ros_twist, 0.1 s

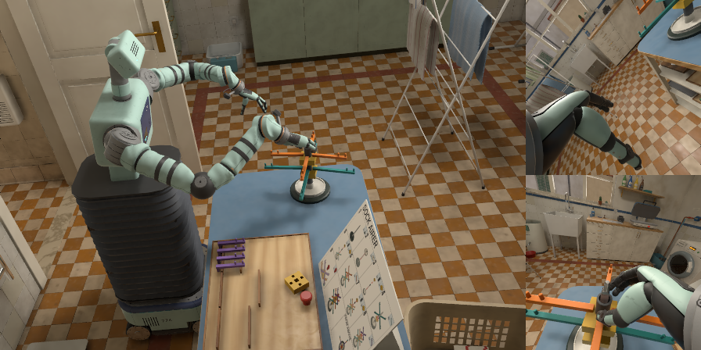R 697 -156 212, 29 48 -83, 86 -50 1, 36, tips 12 15 104, 20 64 105, 5 64 105. L 506 242 150, 0 0 -100, -100 0 0, 81, tips 13 10 103, 18 -89 104, 3 -90 105. Base. Camera 599 -1637 1256, -4 79 -61, 99 -3 -10

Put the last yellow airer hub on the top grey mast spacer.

right_twist: {linear: {x: -0.033, y: -0.054, z: 0.079}, angular: {x: 0.00, y: 0.00, z: 0.00}}
right_gripper: {position: 0.039}
right_thumb: {thumb_x: 0.000, thumb_y: 0.000, thumb_z: 0.000}
right_index: {index_x: 0.000, index_y: 0.000, index_z: 0.000}
right_middle: {middle_x: 0.000, middle_y: 0.000, middle_z: 0.000}
left_twist: {linear: {x: 0.000, y: 0.000, z: 0.000}, angular: {x: 0.00, y: 0.00, z: 0.00}}
left_gripper: {position: 0.081}
left_thumb: {thumb_x: 0.000, thumb_y: 0.000, thumb_z: 0.000}
left_index: {index_x: 0.000, index_y: 0.000, index_z: 0.000}
left_middle: {middle_x: 0.000, middle_y: 0.000, middle_z: 0.000}
cmd_vel: {linear: {x: 0.000, y: 0.000}, angular: {z: 0.00}}
